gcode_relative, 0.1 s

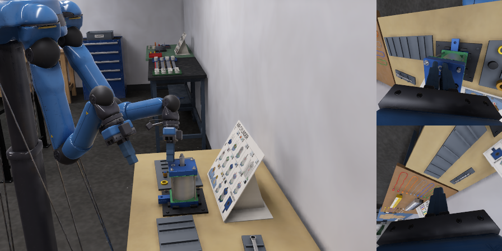R 383 -469 332, 40 -33 -86, 64 77 0, 0. L 503 -165 198, -6 -42 -91, 14 90 -42, 10. Base. Camera 504 -1656 843, 5 95 -32, 100 -6 -3

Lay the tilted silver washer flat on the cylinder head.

T1 G91 G1 X0.0 Y0.0 Z0.0 A0.0 B0.0 C0.0 S0.2
T2 G91 G1 X0.7 Y-0.1 Z2.8 A2.0 B-0.3 C0.0 S10.0
